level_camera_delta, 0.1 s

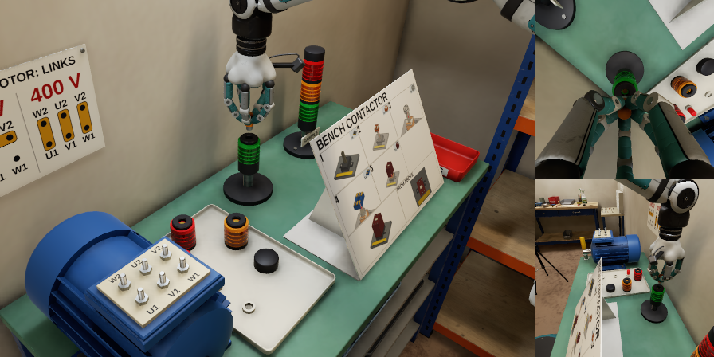R -18 532 921, 0 100 0, -74 0 -68, 11, tips 0 -14 145, 13 -4 145, 8 11 146, -8 11 146, -14 -4 146. Camera 737, 2 61 80, 100 -4 0

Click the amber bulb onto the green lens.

R499512500500500500527t500532473i459515457m472464453r525463455l543512455
